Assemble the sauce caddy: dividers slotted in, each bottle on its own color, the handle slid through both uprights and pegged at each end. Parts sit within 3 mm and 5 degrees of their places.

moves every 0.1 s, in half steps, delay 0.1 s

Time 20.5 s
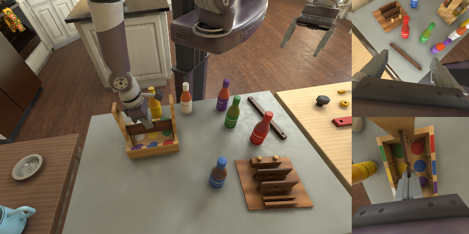C549 R466627347518598502513499401005e471503357 L599581385457577452426501567094e608474436

hold
R500502500
R500508500
R500512500
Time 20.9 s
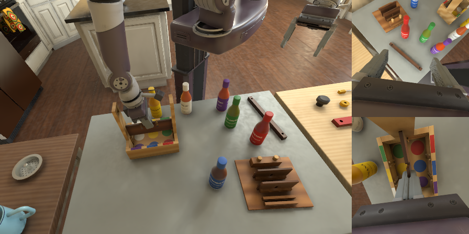C549 R466627347519598502513499401005e471504357 L599581385457577452426501567094e608474436

R502514502
R502510502
hold
R500498502
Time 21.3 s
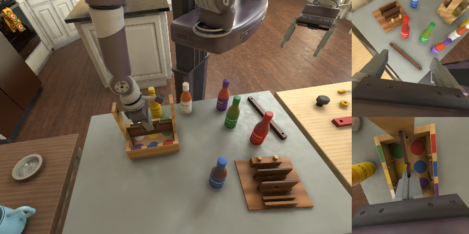C549 R466630347519598502513499401005e470506356 L599581385457577452426501567094e608474436

hold
R500502502
R502522502
R502542502
R500552500
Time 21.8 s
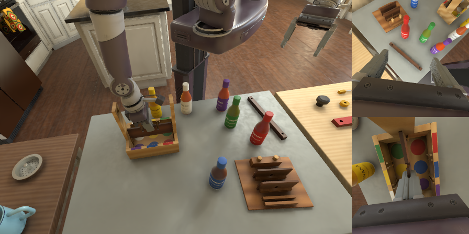C549 R466633347519598502513499401005e470508356 L599581385457577452426501567094e608474436

R500548500
R502528502
R500506502500500502513
R500500502
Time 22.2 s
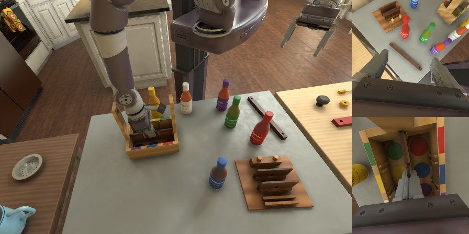C549 R465641347519598502513499401005e468517355 L599581385457577452426501567094e608474436

hold
hold
hold
hold
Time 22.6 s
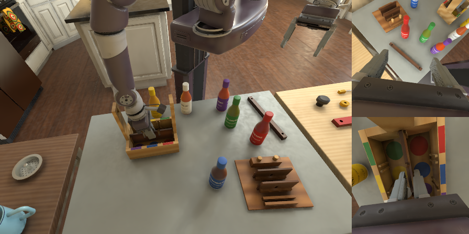C549 R465641347518598502513500401018e468517354 L599581385457577452426501567094e608474436

R502474502
R504450500498500500500
R506430490
R514418480500500498508e524428494 Le500500502
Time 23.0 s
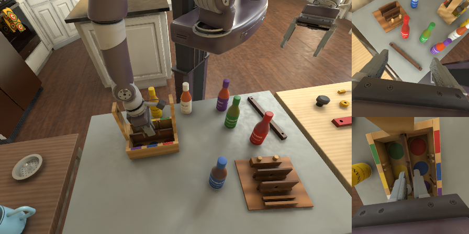C549 R466635346518598501513499401018e469512355 L599581385457577452426501567094e608474436

R523414462500502498500
R533418445500504498500
R545424435500504498500
R551430429498504498500
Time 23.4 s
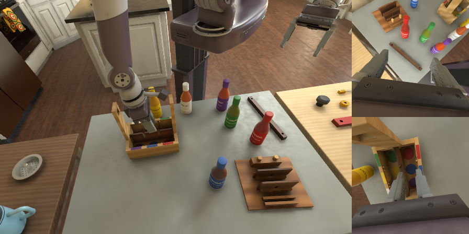C549 R470619339519598501512499401026e477497353 L599581385457577452426501567094e608474436

R559438429498504496500
R565444431498504494500
R571450429498504494500
R577458431498504494500
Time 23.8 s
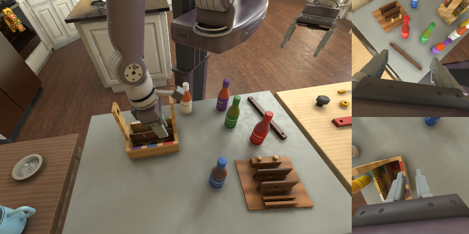C549 R484605322520598499509498400026e489487349 L599581385457577452426501567094e608474436

R583466435498502494500
R591472438498502492500
R595478444498504492500
R597484450498504490500
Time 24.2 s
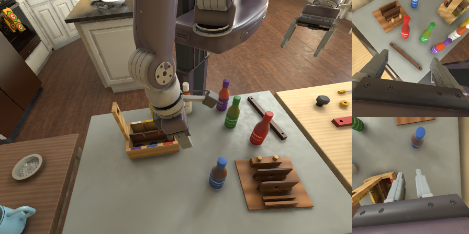C549 R499599309524597499507497400026e501484344 L599581385457577452426501567094e608474436

R601492454498502490500
R603500460500502490500
R605506466500502490500
R608510472500502490500
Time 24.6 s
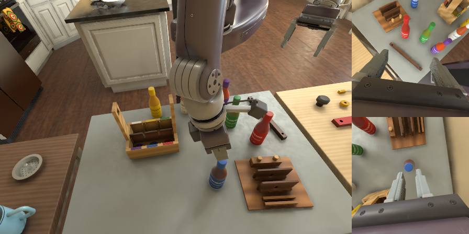C549 R523597298530596498505496400026e513485339 L599581385457577452426501567094e608474436

R608518480500502488500
R608524486502502488500
R604534492502502490500
R600542496502500490500
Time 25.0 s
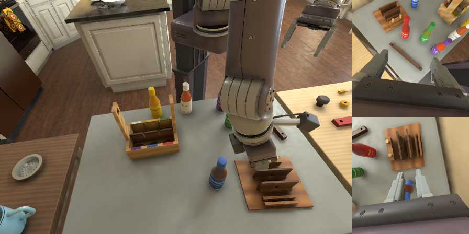C549 R546602294536593499504498400026e524490334 L599581385457577452426501567094e608474436

R590552500502500490500
R574562503502500490500
R546574503
R520580502
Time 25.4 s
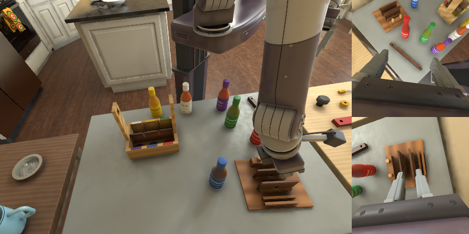C549 R563614294541591501504500400026e534500329 L599581385457577452426501567094e608474437

R504574504
R500558502
R500532502
R500510504
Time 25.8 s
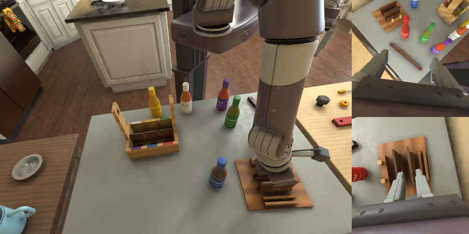C549 R564629294542591501504500400026e536513324 L599581384457577452426501567094e608474437

hold
hold
R498522502
R496546502500502500500
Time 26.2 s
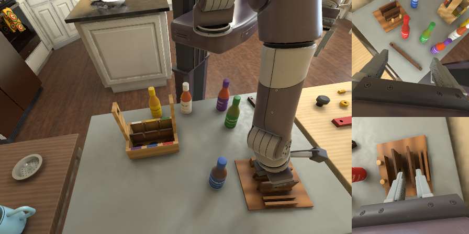C549 R564629293542591501504499400026e536515324 L599581385457577452426501567094e608474437

R496554502
R498546502
R500526504
R500508504
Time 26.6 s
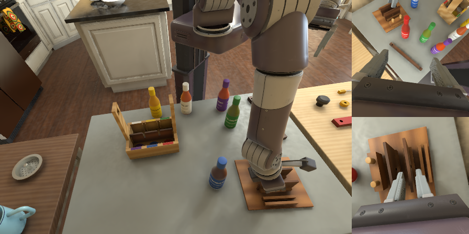C549 R564640293542591501503500400026e536524322 L599581384457577452426501567094e608474437

hold
hold
R500498504498500500474
hold
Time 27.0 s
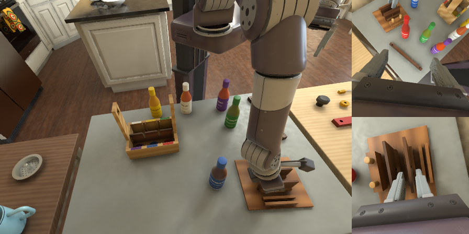C549 R564641294542591500503499400026e536525322 L599581385457577452426501567094e608474437

R500496502500500500500
hold
hold
hold
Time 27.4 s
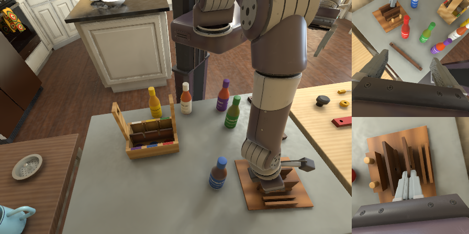C549 R564641294542591500503499400005e536525322 L599581385457577452426501567094e608474437

R500482502
R500462502
R498440504500506500500
R498424510500512500500
R492418522500520500500
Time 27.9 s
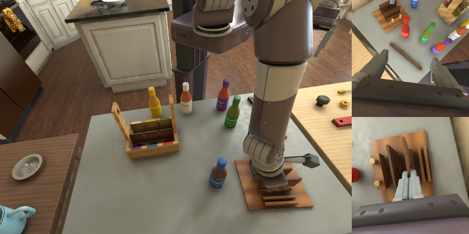C549 R564634293542591499501499400005e536519324 L599581384457577452426501567094e608474437

R487422538502526500500
R481430556502528500500
R477442566502526500500
R479454560500520500500
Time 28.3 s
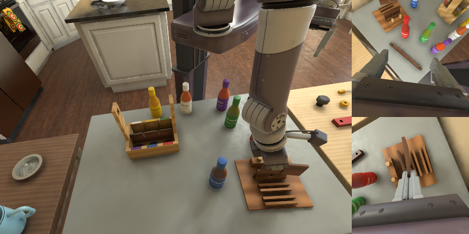C549 R561618300541591492484499401005e534501332 L599581385457577452426501567094e608474436

R485466544500514500500
R492482524
R498494510502502500500
hold
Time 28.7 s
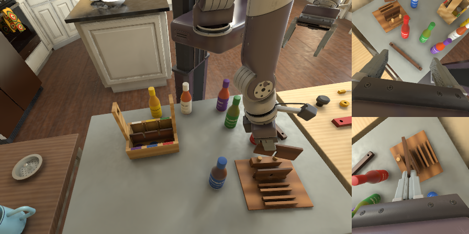C549 R558611309540591487473498404005e533493340 L599581385457577452426501567094e608474436

hold
B500500499
B498501490
B495503473
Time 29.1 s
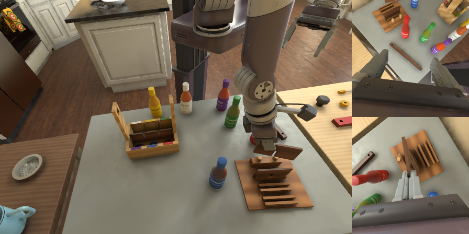C549 R558611309540591488473499404005e532493340 L599581384457577452426501567094e608474436

B493506455
B491508443
B490508438
R500498504 B491507442
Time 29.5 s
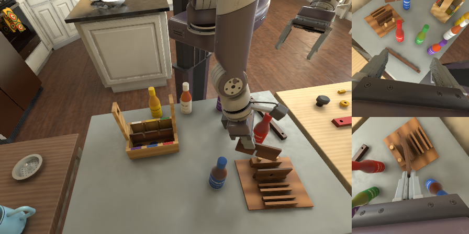C549 R542611312538591483462499408005e520493345 L591581382452577458435501576094e606474432

B492506452
B495504468
hold
hold
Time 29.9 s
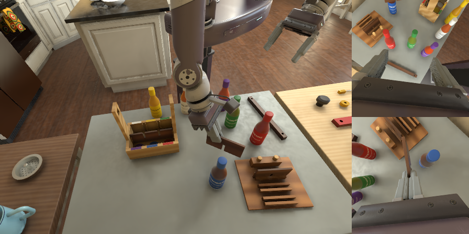C549 R522611318536591478449499414005e505493353 L580581380447577465446501584094e602474427

hold
hold
hold
hold
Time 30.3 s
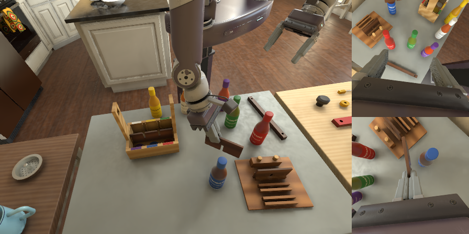C549 R522611317535591478449499414005e505493353 L581581379446577465446501584094e602474427

R492476508
R484456512
R476446516500502500500
R468450519500504500500
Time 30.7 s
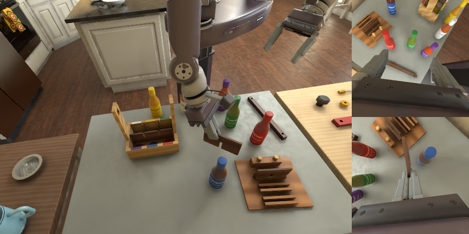C549 R520606318535591477449499414005e504489356 L581581379446577465446501584094e602474427

R446464517500514498500
R422480515502526496500
R408496518500532496500
R404508522500536498500
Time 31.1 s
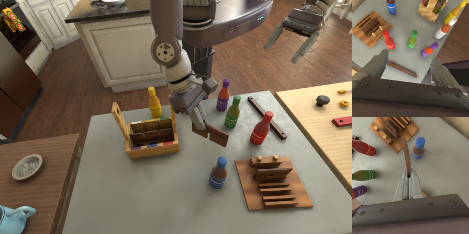C549 R509599322535590474440500420005e497483361 L581581380446577465446501584094e602474427

R404514528500536500500
R409518534500536500500
R413520539500538500500
R413524543500538502500
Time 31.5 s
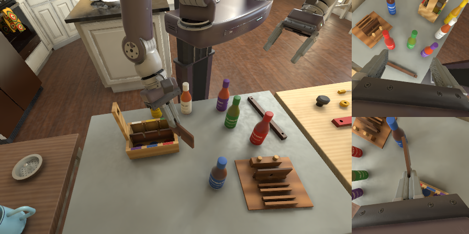C549 R489602327529589466422501438005e485485367 L581581379446577465446501584094e603474427

R417528549500538502500
R419532555500538504500
R425538561502536504500
R429542565504536504500
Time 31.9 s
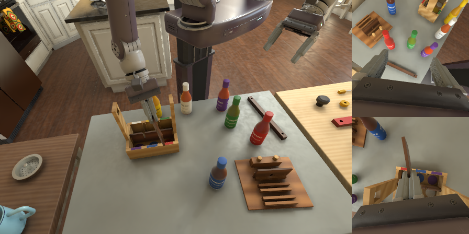C549 R471608337518589459408501462005e475490374 L581581380446577465446501584094e603474427

R441548563504534504500
R455552557504528504500
R473550536502518502500
R488542516
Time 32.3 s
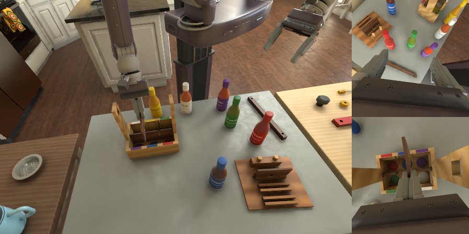C549 R458618349507590458401500484005e468498382 L581581380446577465446501584094e603474427

R498526504
hold
R502498502
hold
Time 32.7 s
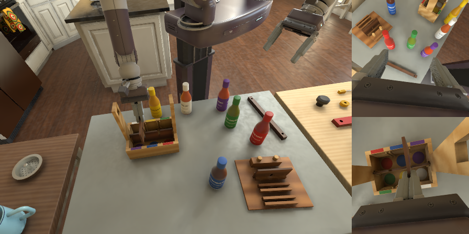C549 R456624351505591458401500487005e466504383 L580581379446577465446501584094e603474427

hold
hold
R500506500
R500514500
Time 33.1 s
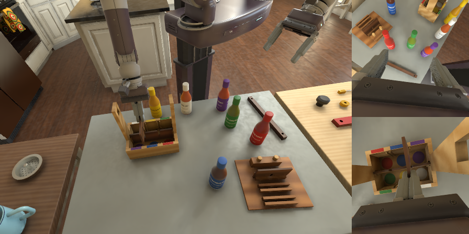C549 R457624351505591458401500487005e466504383 L581581380446577465446501584094e603474427

R500518502
R500518502
R502512502
hold
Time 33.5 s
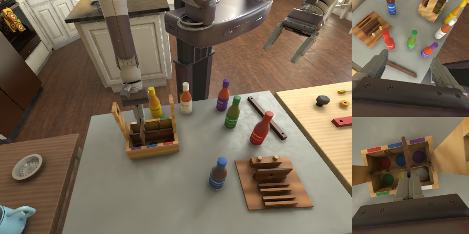C549 R456628351505590457401500487005e465508382 L581581380446577465446501584094e603474427

hold
hold
R502488502
R502476502
R502478502502500502500
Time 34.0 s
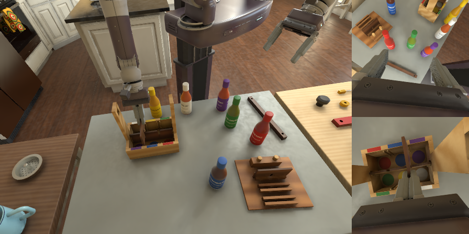C549 R456627351505590457401500487005e465507383 L580581380446577465446501584094e602474427

hold
hold
R500498500
hold
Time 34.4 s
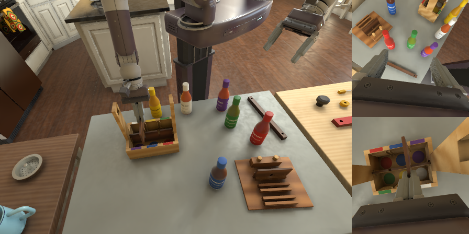C549 R457625351504591458401499487005e466505383 L581581380446577465446501584094e603474427

R500502500
R502508502
R502514502
R502516502
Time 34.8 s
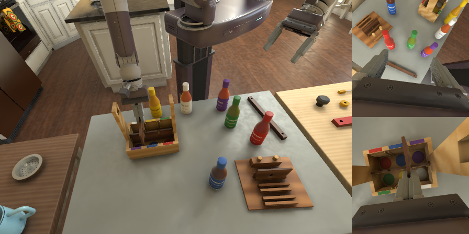C549 R456626351505591458401499487005e466506382 L581581380446577465446501584094e603474427

R502512502
hold
hold
hold
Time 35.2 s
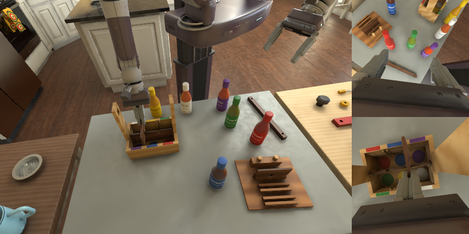C549 R457629351505591458401499487005e466508382 L580581380446577465446501584094e602474427

R500508502
R500518500
R500522500
R500518502
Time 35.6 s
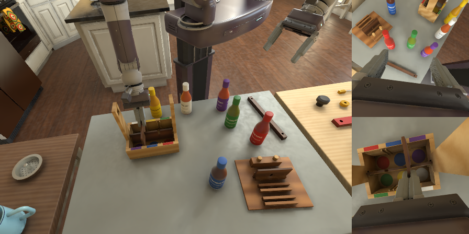C549 R456631351505591458401499487005e465510382 L581581380446577465446501584094e603474427

R502510502
R502502502
hold
hold
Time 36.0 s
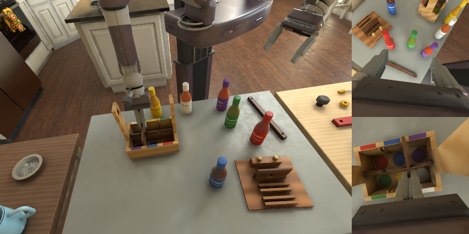C549 R456634351505591458401499487005e465513382 L581581380446577465446501584094e603474427

hold
R500512502
R500524502
R502528502
R502526502
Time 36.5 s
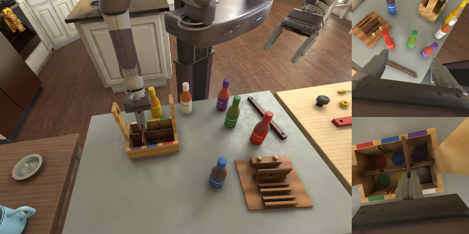C549 R456637351505591458401499487005e464516381 L581581380446577465446501584094e603474427

R502514500
R502504502500500500511
hold
hold
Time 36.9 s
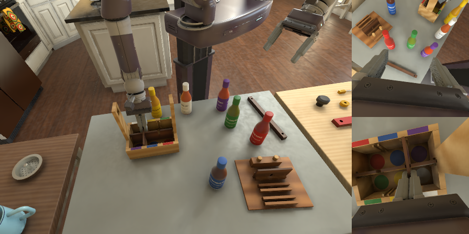C549 R457640351505591459401499487016e464519381 L581581380446577465446501584094e603474427

R500498500
hold
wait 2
R500472502
R500446502
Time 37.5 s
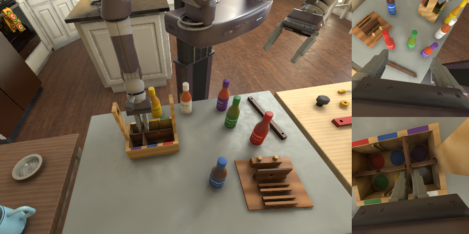C549 R457640351505591458401499487016e464519381 L581581380446577465446501584094e603474427

R502422502
R504406496500498500510
R512400480498492498500
R521404462496484498500
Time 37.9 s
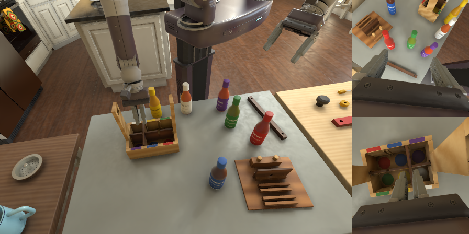C549 R456625351504591458401499487026e467505383 L581581380446577465446501584094e603474427

R533414441496474498500
R543424427496468498500
R555436421496466498500
R565444419496464498500
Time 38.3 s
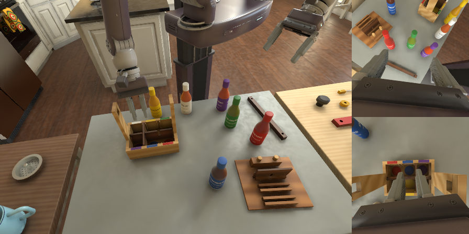C549 R461609341510590457403499474026e473489378 L580581380446577465446501584094e602474427

R575452421496462496500
R581458425496460496500
R589468431496460496500
R595476434496460496500
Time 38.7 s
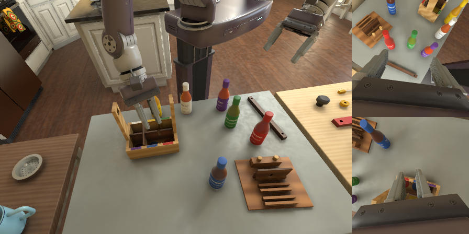C549 R475598324522589460413499450026e482483369 L581581380446577465446501584094e602474427

R601484440498460498500
R603492448498460498500
R609500456500460498500
R609506464500462498500
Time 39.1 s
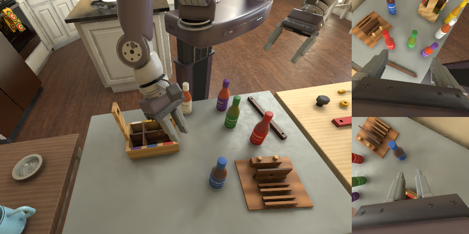C549 R498594309535588468434499425026e492483360 L581581379446577465446501584094e602474427

R612514472500464498500
R612520478498464500500
R610528484498464502500
R610534492500464502500
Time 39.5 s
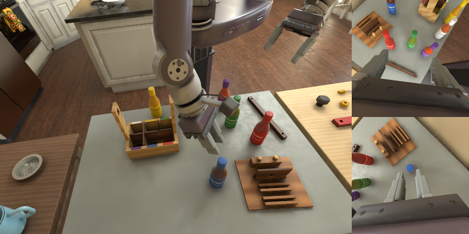C549 R521597302542588479457499410026e503488351 L581581379446577465446501584094e602474427

R606540498500466502500
R604546504500468502500
R600554510500468502500
R596562512500470502500
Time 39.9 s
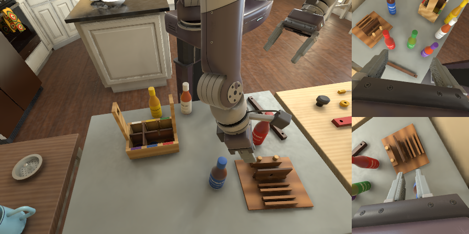C549 R543606301543590491480499402026e516496344 L581581379446577465446501584094e602474427

R586570515498474502500
R570576515498478502500
R546570513498486502500
R522556508498494500500
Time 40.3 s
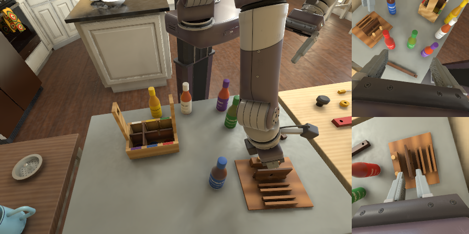C549 R561621303542591499500499400026e529510340 L581581379446577465446501584094e602474427

R506532504
R500510504
hold
hold
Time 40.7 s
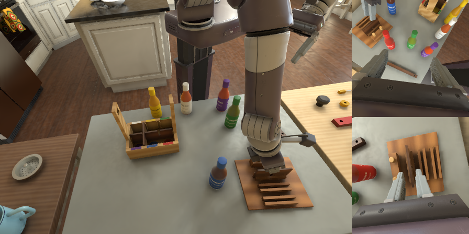C549 R564629303542591500503499400026e531517338 L581581379446577465446501584094e602474427

R502522502
R500544502
R500552502
R500546502
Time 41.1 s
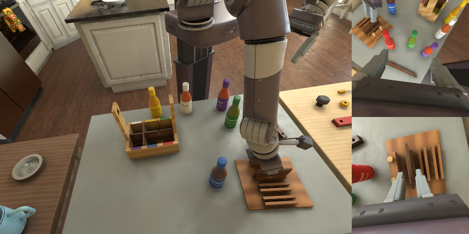C549 R564634304542591500503499400026e531522337 L581581380446577465446501584094e602474427

R500528502
hold
hold
R500496504500500500500
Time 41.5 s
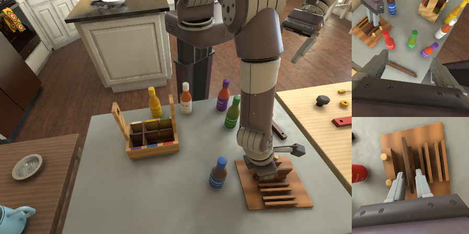C549 R564641303542591500503499400026e532528337 L581581379446577465446501584094e602474427

hold
R500498502500500500474
hold
hold
hold
